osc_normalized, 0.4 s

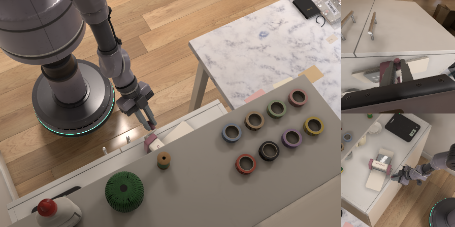R 172 -567 856, 15 -54 -83, 96 27 0, 16. Camera -31 -975 1998, 23 33 -92, 87 -49 4

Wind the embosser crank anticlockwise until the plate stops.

[-0.155, -0.044, -0.197, 0.000, 0.000, 0.000, 0.74]
